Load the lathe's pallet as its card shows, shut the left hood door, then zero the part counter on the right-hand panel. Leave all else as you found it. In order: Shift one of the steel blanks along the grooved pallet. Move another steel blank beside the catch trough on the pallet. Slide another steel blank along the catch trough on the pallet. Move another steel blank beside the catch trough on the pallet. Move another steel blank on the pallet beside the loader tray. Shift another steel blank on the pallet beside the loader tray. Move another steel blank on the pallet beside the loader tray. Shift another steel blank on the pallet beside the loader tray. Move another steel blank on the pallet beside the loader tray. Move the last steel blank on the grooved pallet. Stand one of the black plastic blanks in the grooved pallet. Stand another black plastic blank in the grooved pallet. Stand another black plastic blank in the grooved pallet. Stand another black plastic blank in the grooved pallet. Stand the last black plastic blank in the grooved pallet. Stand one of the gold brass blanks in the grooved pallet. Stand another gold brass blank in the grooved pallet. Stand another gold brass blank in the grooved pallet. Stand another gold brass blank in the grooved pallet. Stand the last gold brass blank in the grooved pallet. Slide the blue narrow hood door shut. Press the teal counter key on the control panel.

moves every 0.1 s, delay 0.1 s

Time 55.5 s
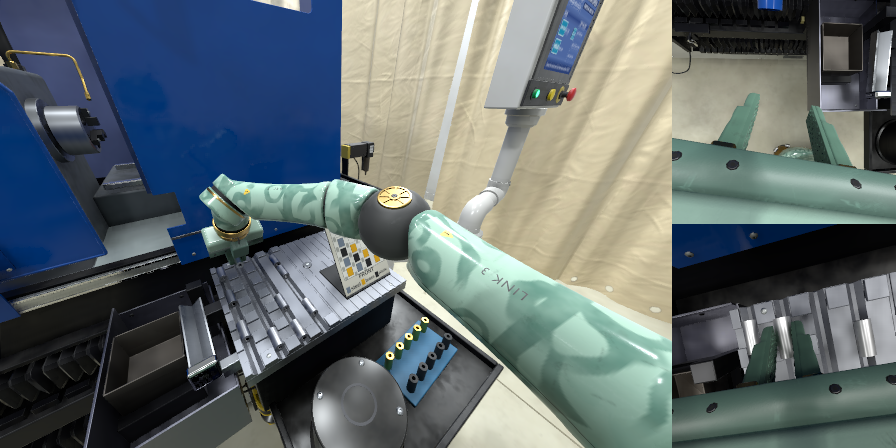C529 R437589363474589538581499559017e517535311 L396543254480587546592500540050e371536182 E477529

hold
hold
R500506499
R500512499501501500500
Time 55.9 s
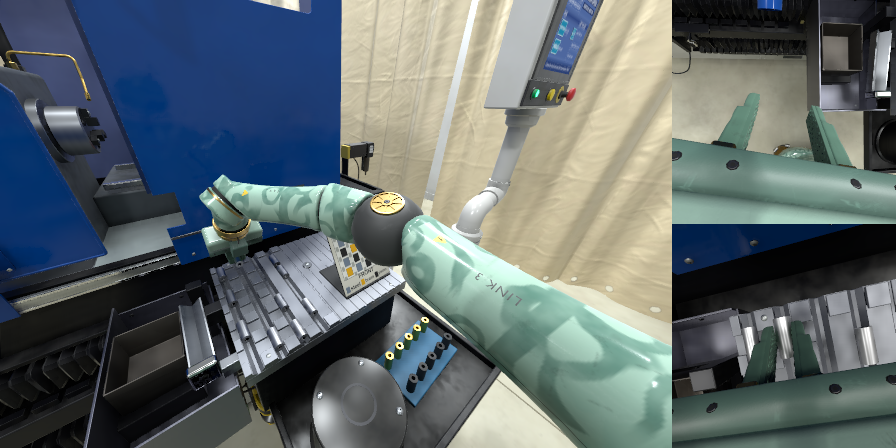C529 R437589364473588538581499559017e517536311 L396543255480586546592500540050e371536182 E477529

R500513499
R501509499
R501505499
R501502500500500500511
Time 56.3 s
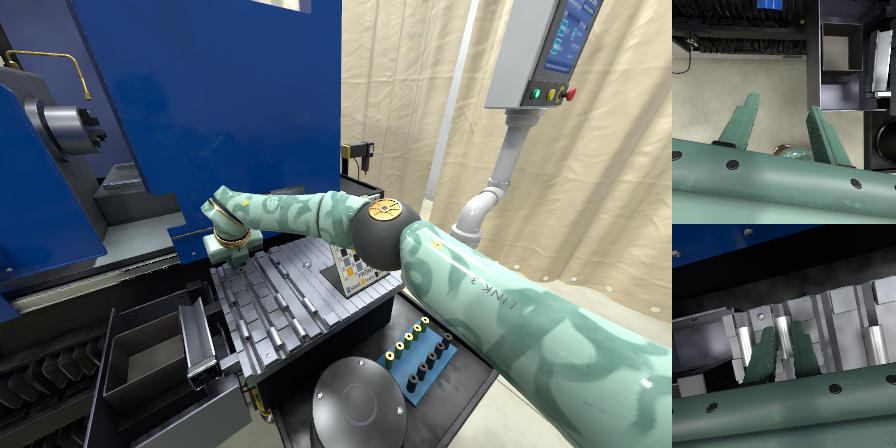C529 R437594363474588539581499558017e517538311 L396543254480587546592500540050e371536182 E477529

hold
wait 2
R500499499
R500496499
R500492499
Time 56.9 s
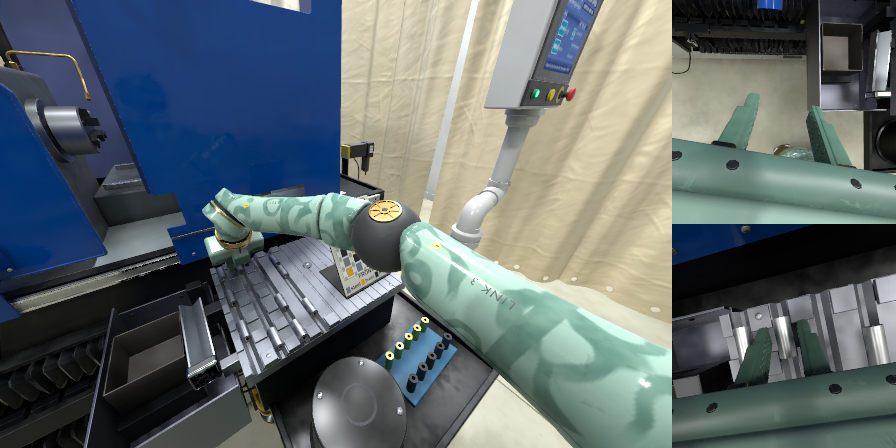C529 R437594363474588539581499558028e517538311 L396543254480586546592500540050e371536182 E477529

R502486500
R505482501
R515484504
R527489508
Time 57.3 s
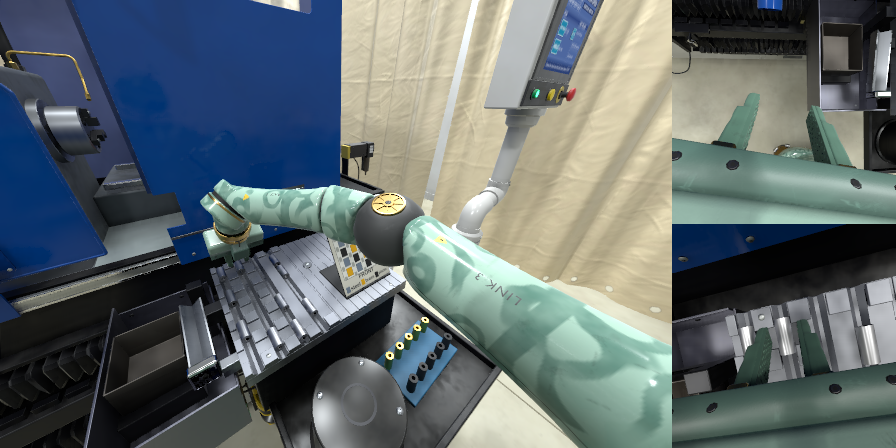C529 R438589364474588539581499558028e520534312 L396543255480586546592500540050e371536182 E477529

R539496512
R544501514
R536504511
R524503507
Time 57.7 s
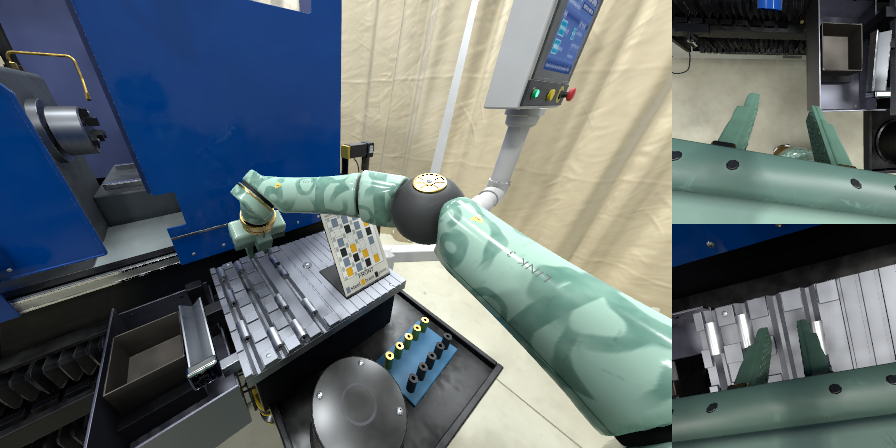C529 R454588369474588540581499558028e536531319 L396543255480586546592500540050e371536182 E477529

R511501503
hold
hold
R500507499
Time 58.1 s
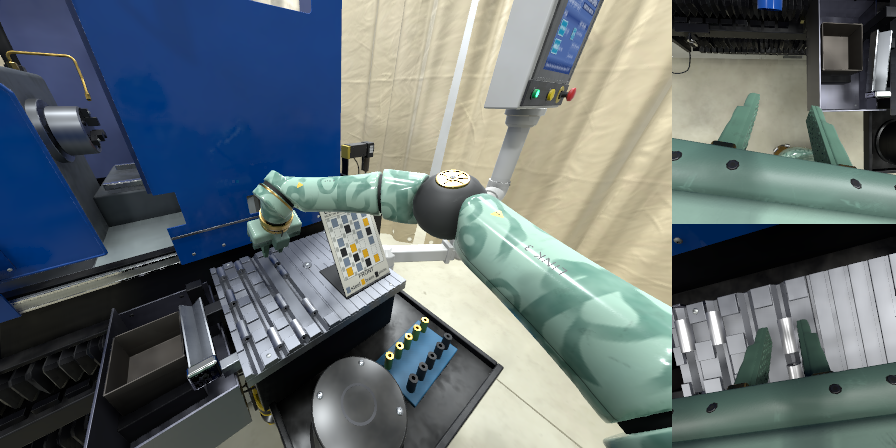C529 R458588370474588539581499558028e539531320 L396543254480586546592500540050e371536182 E477529

R501514500500499500500
R501515500
R501510500
R500505500
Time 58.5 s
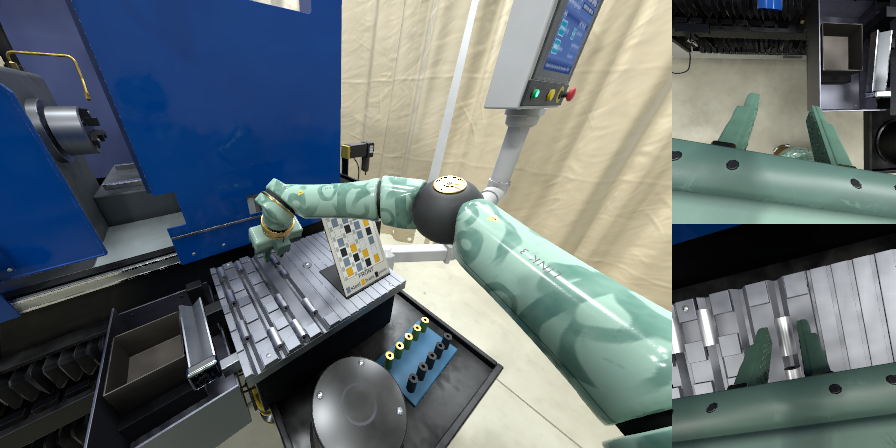C529 R458593370473588539581499559028e539534320 L396543254480587546592500540050e371536182 E477529

hold
hold
R501500499500500500472
hold
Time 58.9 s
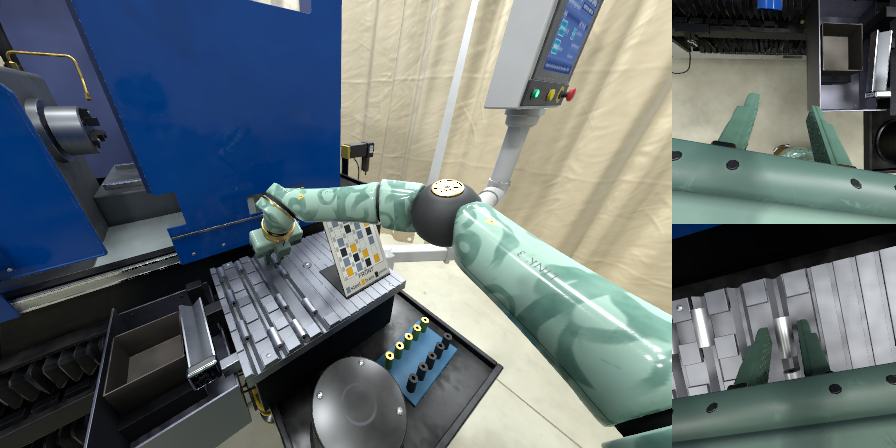C529 R458594370473588539581499559028e539534320 L396543254480586546592500540050e371536182 E477529

hold
hold
R500499500
R500496500
R500493500
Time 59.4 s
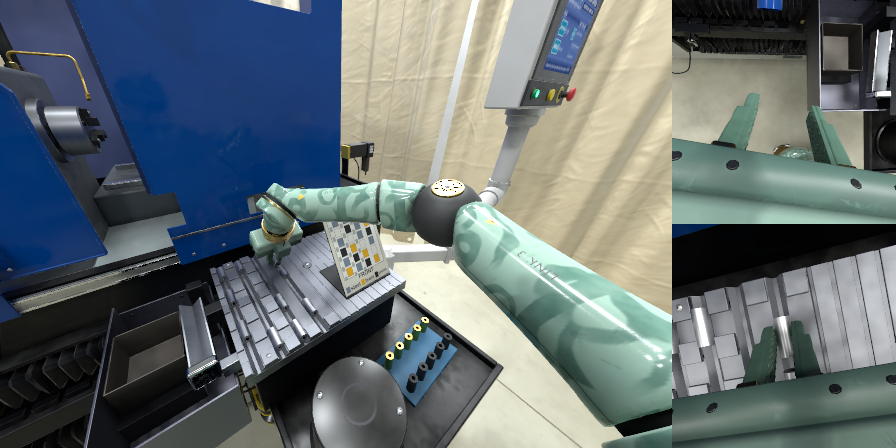C529 R458594370473588539581499559017e539534320 L396543254480587546592500540050e371536182 E477529

R500486500
R499482501
R495485505
R492492510
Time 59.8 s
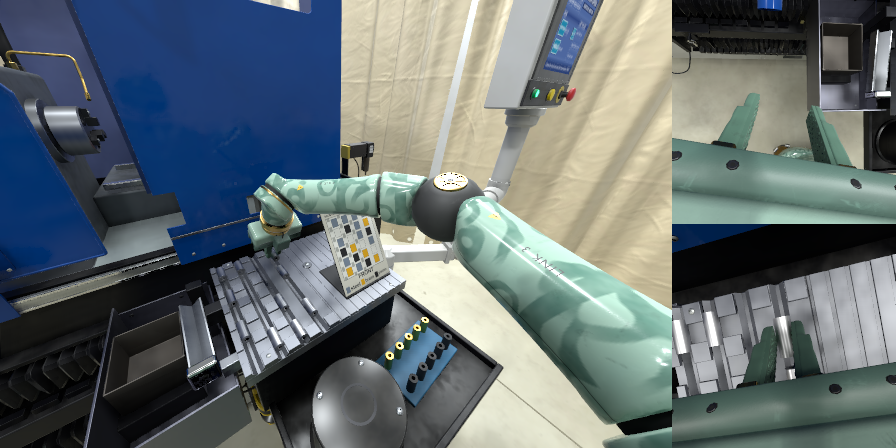C529 R457588372473588539581499559017e537532319 L396543255480586546592500540050e371536182 E477529

R491498512
R493502510
hold
R499500501
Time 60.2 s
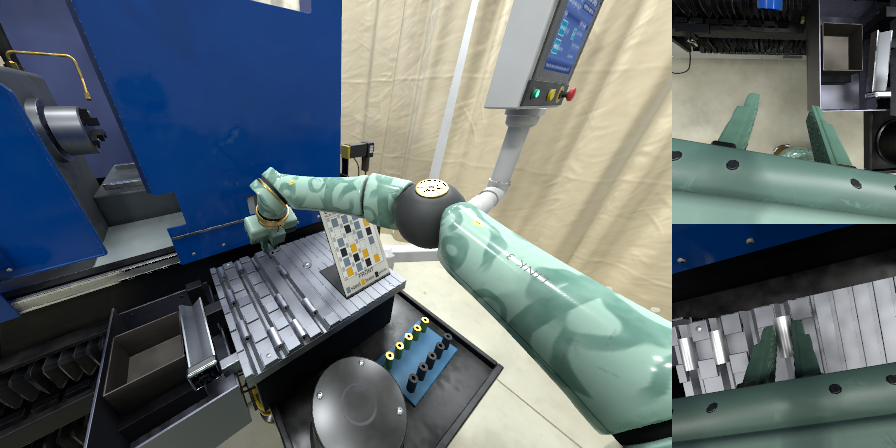C529 R454589375473588539581499559017e532534318 L396543254480587546592500540050e371536182 E477529

hold
hold
R500506500
R501513500500501501500
R501513500
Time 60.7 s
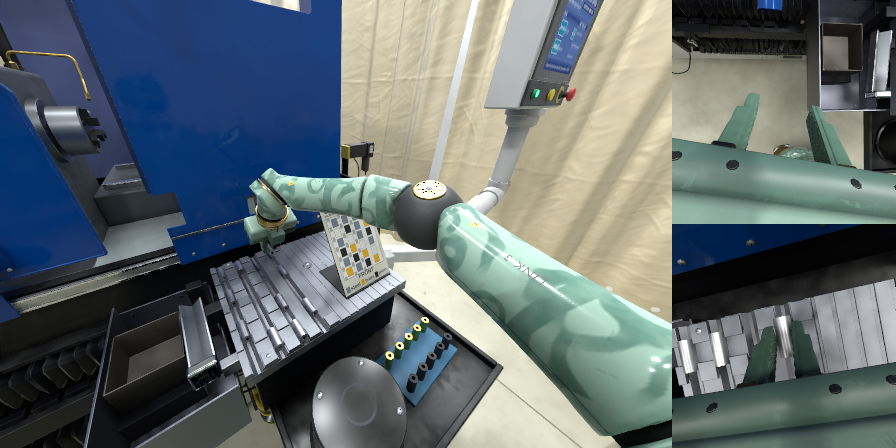C529 R454591376473588539581499559017e532536318 L396543255480586546592500540050e371536182 E477529

R501509500
R500505499
R500502499500500500511
hold
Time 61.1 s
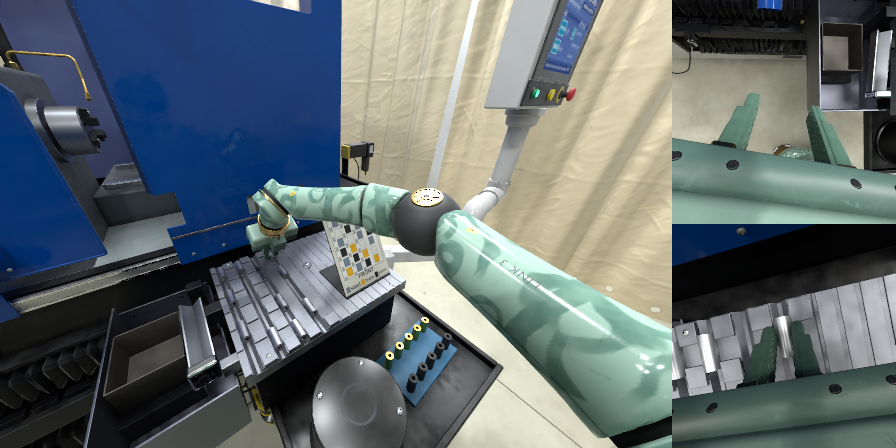C529 R454594376473588539581499558017e532537318 L396543254480586546592500540050e371536182 E477529

hold
hold
hold
R500497500
R501493499
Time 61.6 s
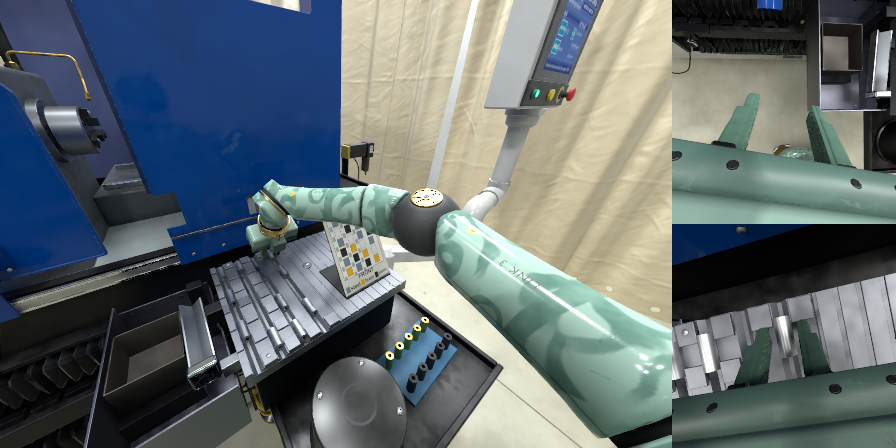C529 R454594376473588539581499558028e532537318 L396543254480587546592500540050e371536182 E477529

R501486498
R503482497
R508484489
R514489479
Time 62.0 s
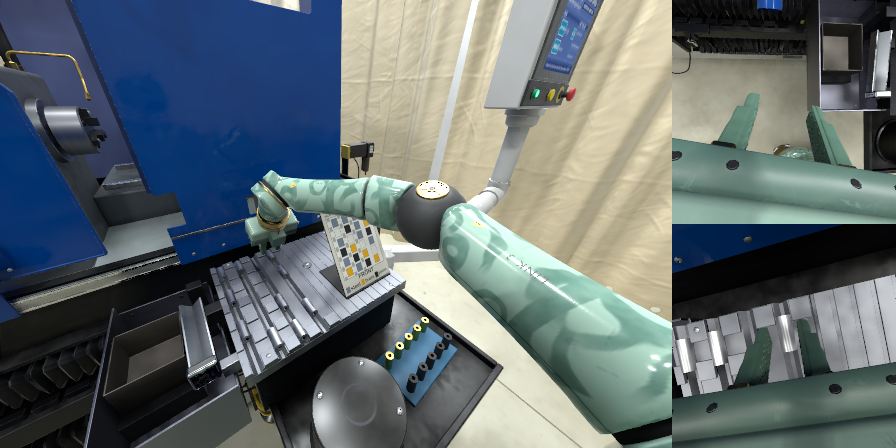C529 R456588374473588539581499558028e535533319 L396543255480587546592500540050e371536182 E477529

R521496470
R525502465
R521504471
R513503481e516499502
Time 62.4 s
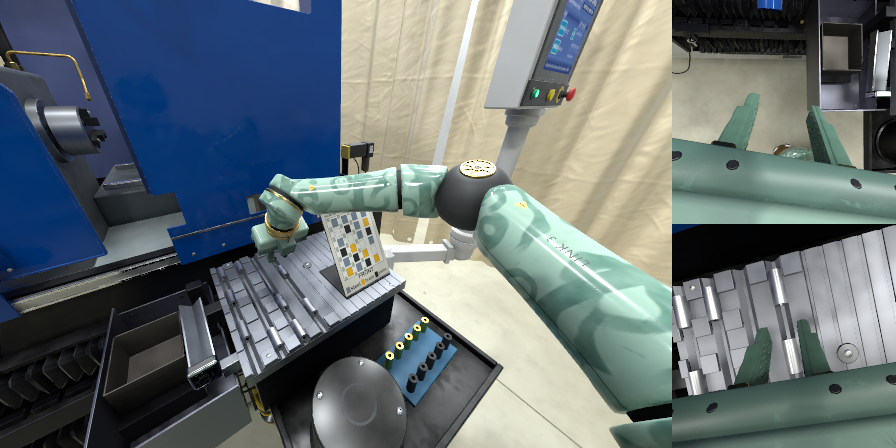C529 R464588362473588540581499558028e549527321 L396543255480586546592500540050e371536182 E477529

R506502490499500499500
hold
hold
hold
R501507500
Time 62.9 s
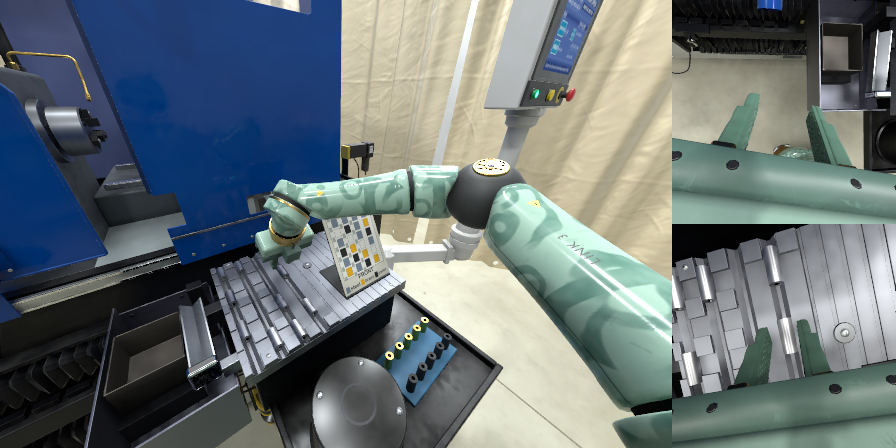C529 R466589359473588539581499558028e550528321 L396543255480587546592500540050e371536182 E477529

R501513500
R501514500
R500510500500499500500
R500506499
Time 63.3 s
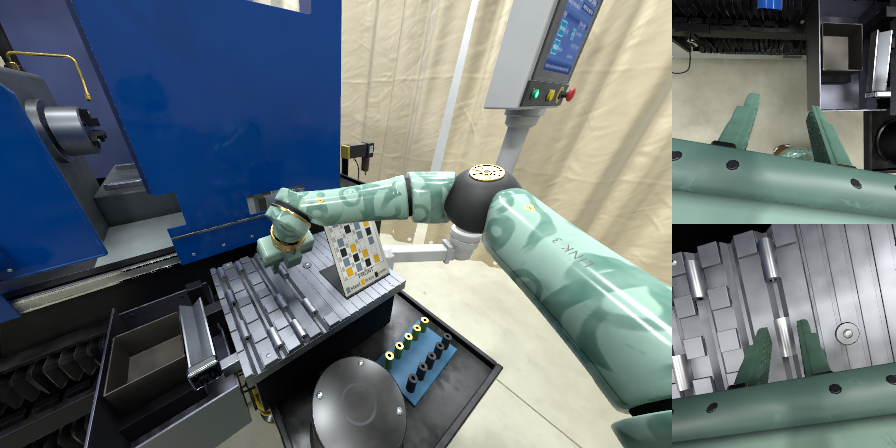C529 R466594359473588539581499558028e550531322 L396543255480587546592500540050e371536182 E477529

hold
hold
R500499500500500500472
hold
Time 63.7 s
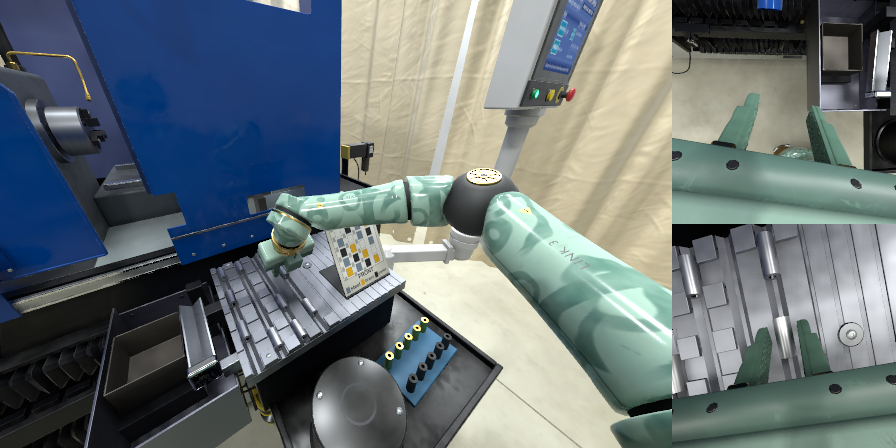C529 R466595359473588538581499559027e550531322 L396543255480586546592500540050e371536182 E477529

hold
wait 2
R501496499
R500492499
R499485500
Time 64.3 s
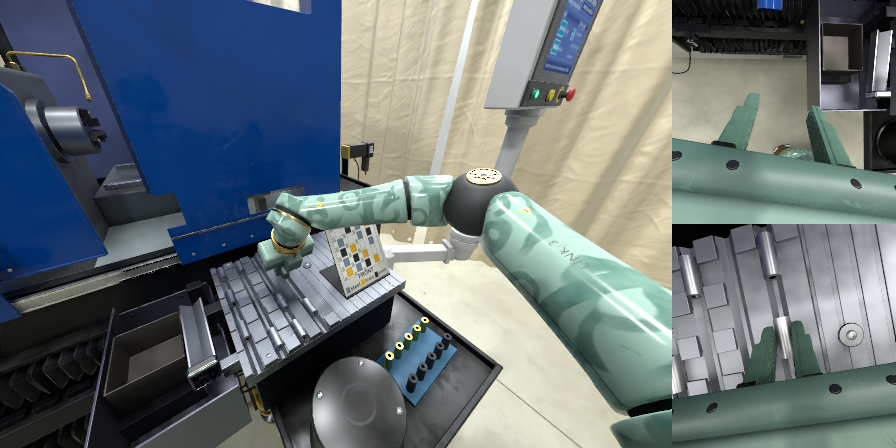C529 R466594359473588538581499559017e550530322 L396543255480587546592500540050e371536182 E477529

R496481502
R486484507
R474490512
R463499518
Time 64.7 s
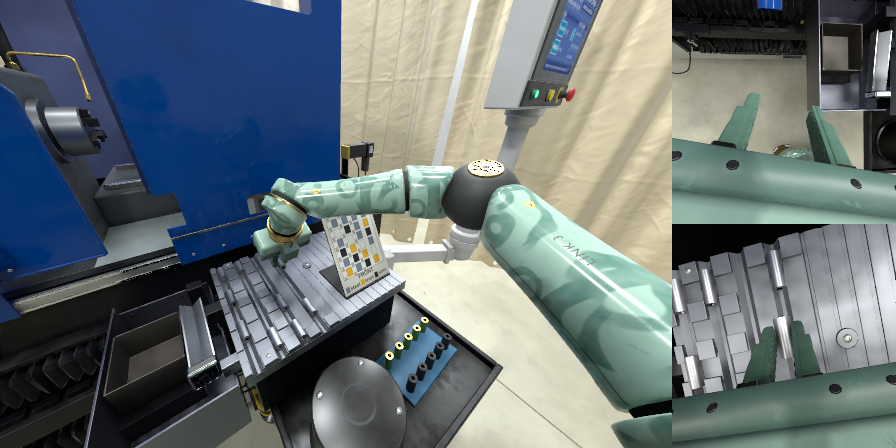C529 R462588362473589538581499559017e543529320 L396543255480586546592500540050e371536182 E477529

R459503521
R466505517
R479503510
R490500505
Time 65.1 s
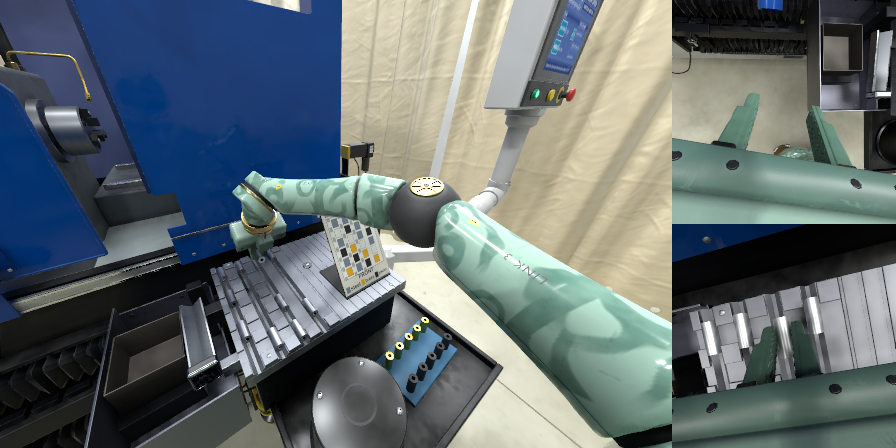C529 R447589369474589538581499559017e526534315 L396543255480587546592500540050e371536182 E477529

hold
hold
hold
R501506500500501500500
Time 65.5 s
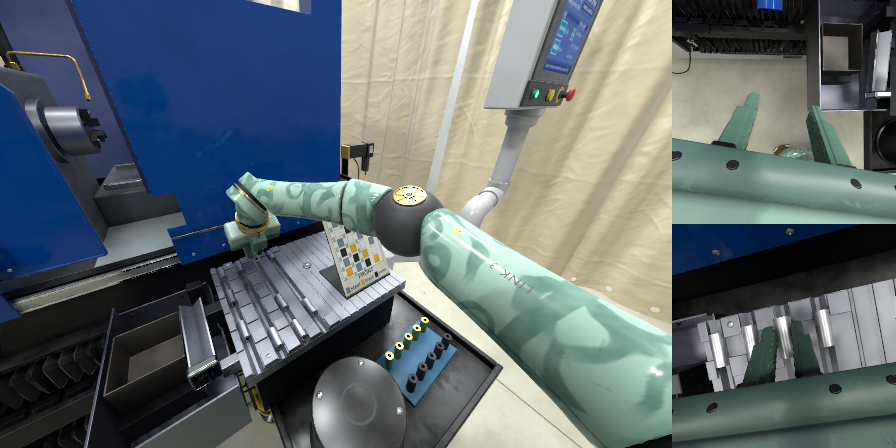C529 R445589370473588538581499559017e525535315 L396543255480586546592500540050e371536182 E477529

R501512500
R500513500
R500509499
R500505499
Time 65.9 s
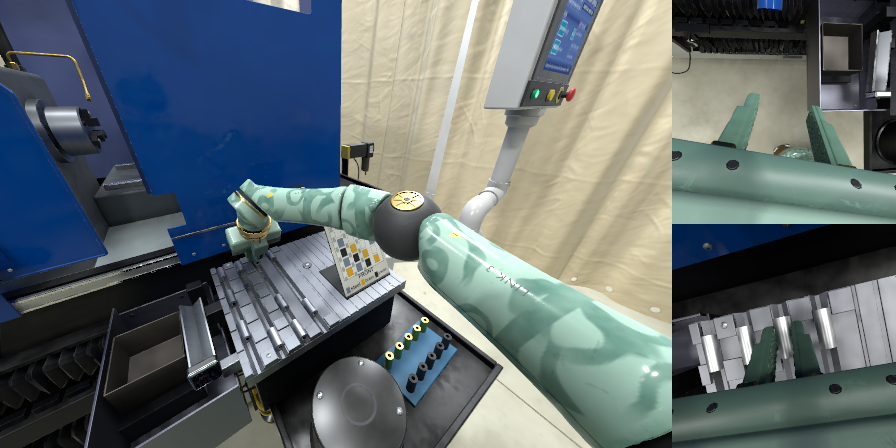C529 R445594370474588538581499558017e524537315 L396543255480587546592500540050e371536182 E477529

R501502500500500500511
hold
R500499499
R500496499
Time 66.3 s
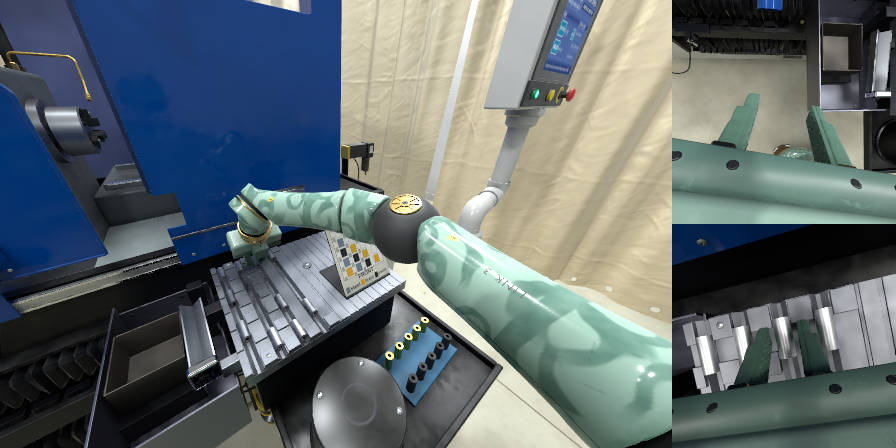C529 R445595370474588538581499558028e524538315 L396543255480586546592500540050e371536182 E477529

R500492499
R501486498
R503482495
R510484486497500498500
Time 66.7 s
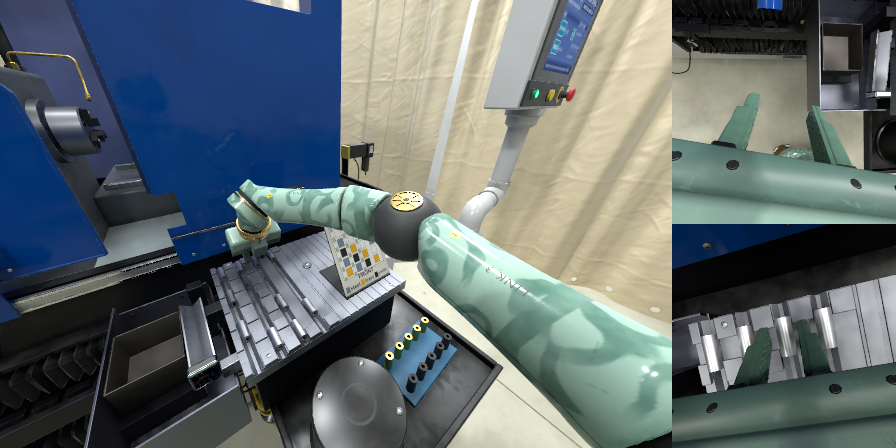C529 R446591369474588539581499558028e525535315 L396543255480587546592500540050e371536182 E477529

R518489475494500496500
R527496462491500493500
R534502452489500492500
R535505450488500492500
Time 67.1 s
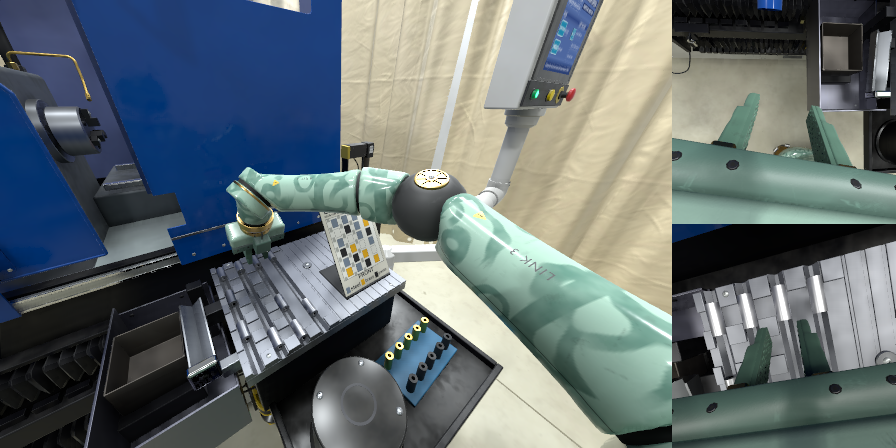C529 R454587357480593530581499558028e536527318 L396543255480587546592500540050e371536182 E477529

R533505454489500492500
R525503466491500494500
R516502478494500496500
R508501489
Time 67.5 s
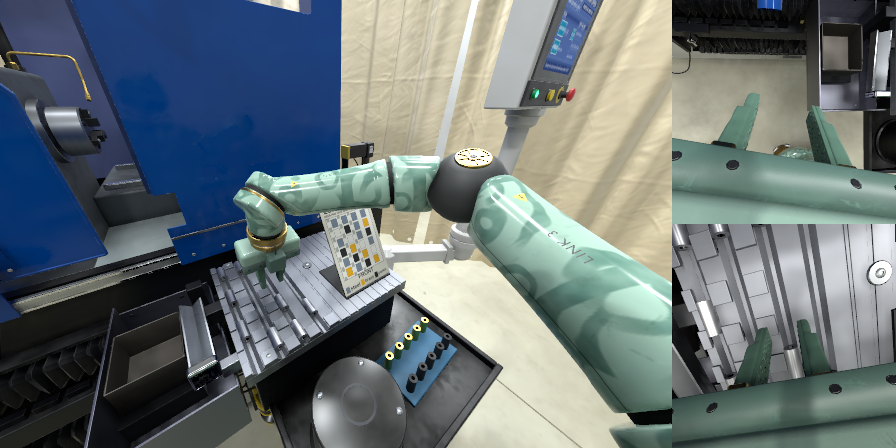C529 R467589340489598517581499558028e544524319 L396543255480586546592500540050e371536182 E477529

hold
R501500499499500499500
R500500499
hold
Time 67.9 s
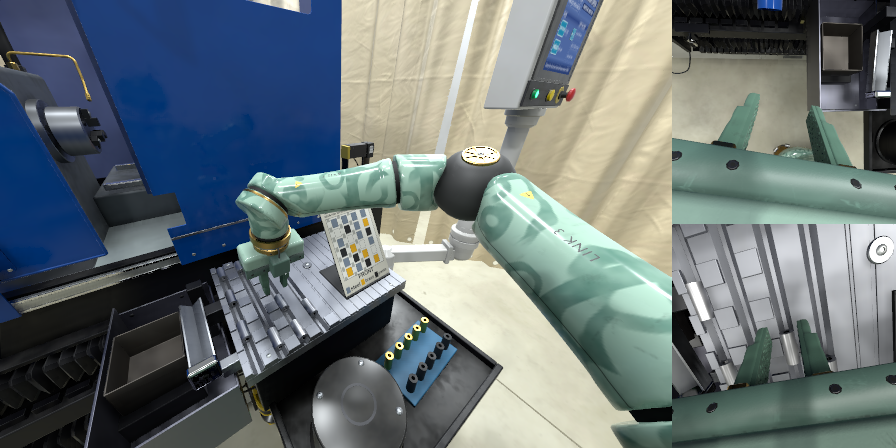C529 R467590339490598516581499558028e544524319 L396543255480586546592500540050e371536182 E477529

R500500500
R501506500
R501512499
R501513499
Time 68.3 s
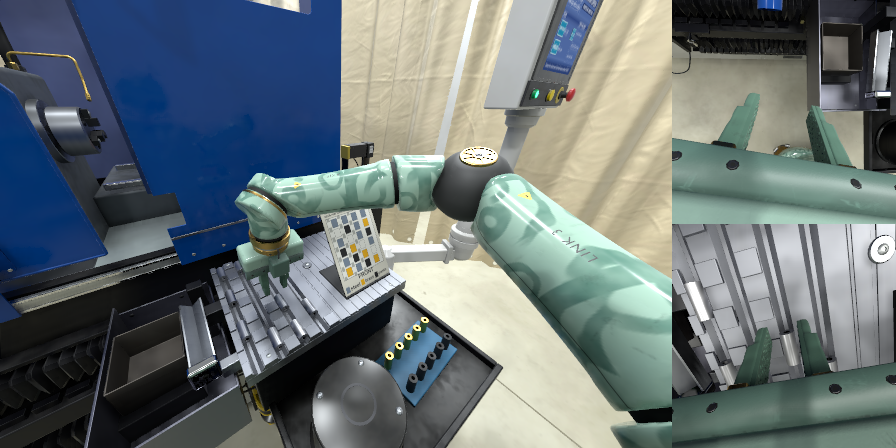C529 R467591339490598516581499558028e544525319 L396543255480586546592500540050e371536182 E477529

R500510500
R500505500
R500502499
hold
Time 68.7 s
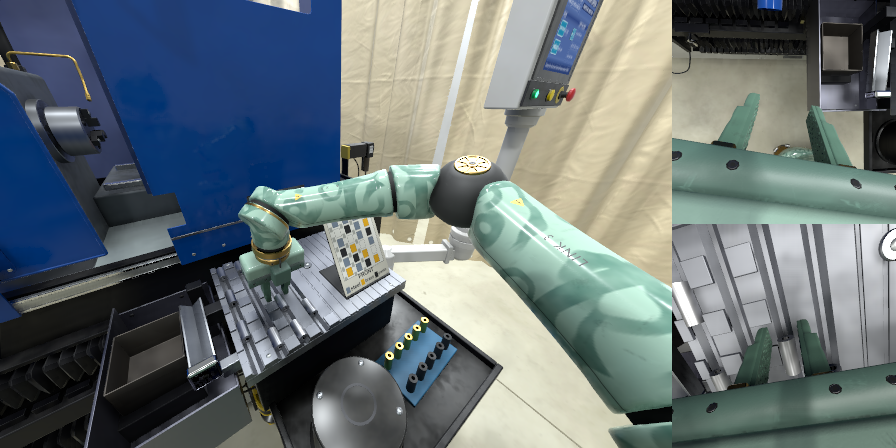C529 R467595339490598516581499558028e544527320 L396543255480586546592500540050e371536182 E477529

hold
R500499500500500500472
hold
hold
